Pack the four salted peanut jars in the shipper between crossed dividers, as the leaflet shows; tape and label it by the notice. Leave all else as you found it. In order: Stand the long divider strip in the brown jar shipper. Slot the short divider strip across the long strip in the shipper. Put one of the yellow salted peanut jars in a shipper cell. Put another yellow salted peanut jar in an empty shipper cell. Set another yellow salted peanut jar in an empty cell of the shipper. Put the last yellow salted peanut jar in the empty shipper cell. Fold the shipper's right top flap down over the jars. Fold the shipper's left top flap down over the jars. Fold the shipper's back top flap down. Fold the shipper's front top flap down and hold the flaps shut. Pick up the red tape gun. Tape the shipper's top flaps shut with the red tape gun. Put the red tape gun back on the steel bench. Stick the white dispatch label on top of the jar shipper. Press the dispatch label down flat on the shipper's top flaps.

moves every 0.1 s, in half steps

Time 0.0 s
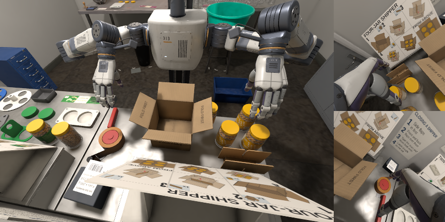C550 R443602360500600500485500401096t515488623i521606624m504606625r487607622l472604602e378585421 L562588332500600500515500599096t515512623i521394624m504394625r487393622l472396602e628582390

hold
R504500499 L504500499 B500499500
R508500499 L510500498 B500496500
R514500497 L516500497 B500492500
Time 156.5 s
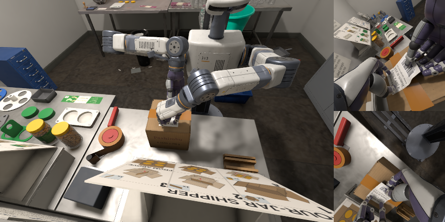C550 R497615357488550414501586550000t515542624i521554625m504554625r487550621l473551610e434578419 L495618336499600500599501489021t514478624i515428625m507457574r490460566l479461559e594584361

R499498496t500504499i500497499m500498500 Lt502501501
R499494492t501500500i500499500m500499500e504492501
R499492492t500498500i500502500m500502500r500502500l500502500
R499494492t500496500i500505500m500505500r500505500l500505500 Lt502502500
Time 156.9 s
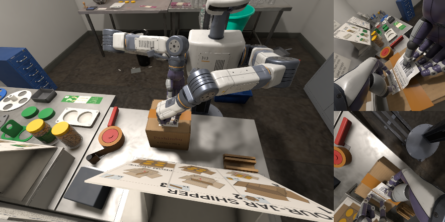C550 R497614356488550414501586550000t515541624i521554625m504554625r487550621l473552609e435576419 L496618336500600500599500489021t514478625i515427625m507457574r490460566l479461559e593583361

R499498496t500492500i500508500m500508500r500507500l500509500
R500500502i500508500r500508500
R501500514t500495500i500507500m500503500r500508500l500506500 Lt503502500i501500500
R502500524i499504500l500504500
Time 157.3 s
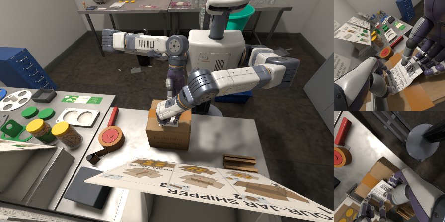C550 R497614357488550414501586550016t515533624i521565625m504564627r487561621l473562609e435576419 L495618336499600500599501489021t515479624i516428625m507457574r490460566l479461559e594584361

R502500534m500498499
R505500538i500498500
R505500538i500496500 L501514496t498500500i499499500
R503502538m501496497 Lt496500501
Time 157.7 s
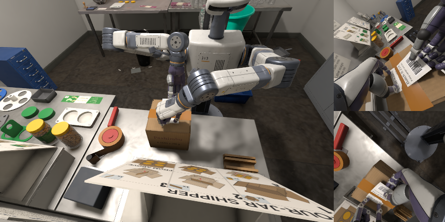C550 R498613364488550414501587550014t515533624i521563625m504561625r487562621l473564610e434576422 L495618337499600500599501489022t519479624i516429625m507457574r490460566l479461559e594584361

R502502534i500498500m500499499 Lt495500501
R503506526 Lt495500501i499499501
R501504514m500501501 Lt494501500
R499502506 Lt493500500
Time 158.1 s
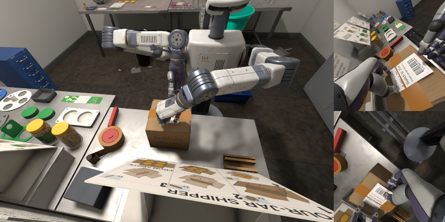C550 R499614369488550414501587550014t515533624i521562625m504561625r487562621l473564610e433576424 L495618337500600500599500489021t518479625i515428626m507457574r490460566l479461559e593584361

Lt493500500i500499500
hold
R499502496 Lt494500500
Lt494501499
Lt493501499
hold
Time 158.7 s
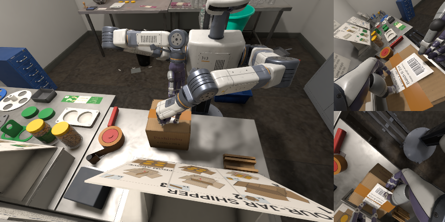C550 R499614370488550414501586550014t515533624i521562625m504561625r487562621l473564610e433576424 L495618337500600500599500489021t513479624i515428625m507457574r490460566l479461559e593584361

hold
R497502494 Lt498500500i499498500
Lt499500500
hold
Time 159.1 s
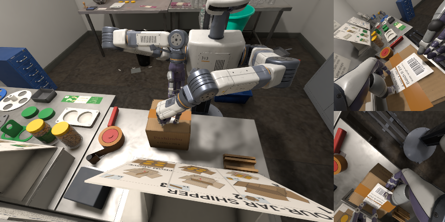C550 R498614369488550414501586550014t515533624i521562625m504561625r487562621l473564610e433576424 L495618337499600500599501489021t512479624i515428625m507457574r490460566l479461559e594584361

Lt500501500
hold
Lt501501500
R487492504t500487500i500512500m500512500r500510500l500510500 L501508496t501500501
R464474515t500482500i500518500m500513500r500517500l500513501e481508540 L501496496t502500501
R449466520t500490500i500509500m500509500r500509500l500509500e475514553 L502490512
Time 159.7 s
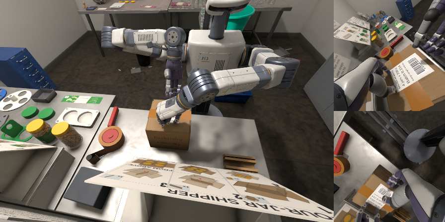C550 R494611371488550414501586550040t515519624i521575625m504572625r487575621l473574610e431577427 L496618336500600500599500489022t514478625i515427625m507457574r490460566l479461559e593584361

R446466516t500486500i500513500m500515500r500513500l500515499 L506490542
R453472511t500481500i500518500m500518500r500517501l500518498 L510492563t501500500i500501500e533474502
R454474506m500518500r500517500 L511496569e531472504
R441474501 L508506553e523482502
